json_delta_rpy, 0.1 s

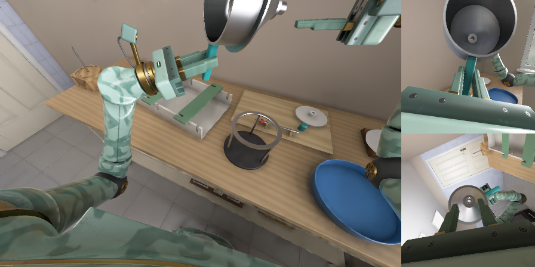R 517 -89 407, 4 99 -10, -14 -9 -99, 40. L 466 71 323, 43 -88 21, -87 -47 -15, 18. Base. Camera 162 17 458, 59 15 -79, 24 -97 0

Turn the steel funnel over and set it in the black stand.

{"right": {"position": {"x": 6.2, "y": -12.9, "z": -22.7}, "rotation": {"roll": -1.9, "pitch": 5.7, "yaw": -3.5}}, "left": {"position": {"x": -3.5, "y": -7.1, "z": -5.1}, "rotation": {"roll": 5.2, "pitch": 3.8, "yaw": 0.7}, "grip": 0.00}}
